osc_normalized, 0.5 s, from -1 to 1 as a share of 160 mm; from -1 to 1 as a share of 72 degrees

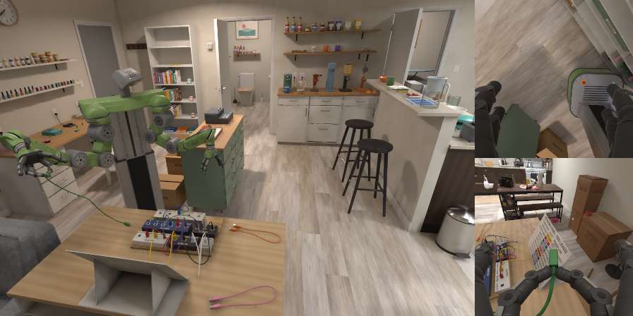R 508 -502 1290, 88 31 -37, 37 -92 11, 126, tips 18 -84 142, 18 82 143, -18 8 143, -18 -10 145. L 362 384 942, 0 0 -100, 0 -100 0, 126, tips 18 74 147, 18 -74 147, -18 -74 147, -18 74 147. Base. Camera 1777 -420 1775, -73 53 -43, 60 80 -4

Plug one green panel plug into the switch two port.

[0.048, 0.586, -0.526, -0.302, -0.078, 0.319, -0.99, 0.000, 0.000, 0.000, 0.000, 0.000, 0.000, 0.000, 0.000, 0.000, 0.000, 0.000, 0.000, 0.000, -0.002, 0.001, 0.000, 0.000, 0.000, -1.00, 0.000, 0.000, 0.000, 0.000, 0.000, 0.000, 0.000, 0.000, 0.000, 0.000, 0.000, 0.000, 0.000, 0.000, 0.000]
